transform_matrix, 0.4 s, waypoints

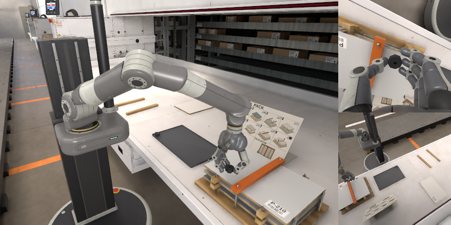R 482 484 748, 0 0 -100, -94 -34 0, 35, tips 0 -29 176, 30 24 178, 0 30 179, -30 24 178. Base. Camera 1010 -152 1342, -78 49 -39, 54 84 -1
matrix: 0.342 -0.940 -0.001 0.482 -0.940 -0.342 0.002 0.484 -0.002 0.001 -1.000 0.748; gripper: 0.035; thumb: 0.000 -0.029 0.176; index: 0.030 0.024 0.178; middle: 0.000 0.030 0.179; ring: -0.030 0.024 0.178
base: 0.000 0.000 0.000

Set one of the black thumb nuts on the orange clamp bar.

matrix: 0.335 -0.942 -0.005 0.480 -0.942 -0.335 -0.005 0.485 0.003 0.006 -1.000 0.749; gripper: 0.021; thumb: 0.000 -0.024 0.175; index: 0.030 0.024 0.177; middle: 0.000 0.021 0.177; ring: -0.030 0.023 0.177
base: 0.051 0.000 0.000
